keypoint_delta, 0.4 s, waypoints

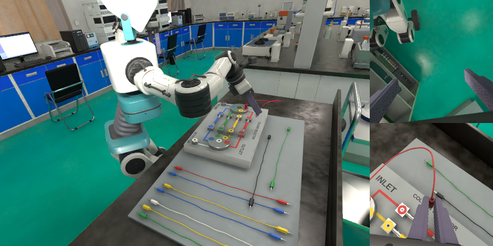R 271 417 739, 54 84 1, 4 -1 -100, 11. L -208 252 1318, 0 100 0, -41 0 91, 128. Base. Camera 558, -4 52 85, 100 8 0

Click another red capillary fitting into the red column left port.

R463527589545454412527455436 L500500500
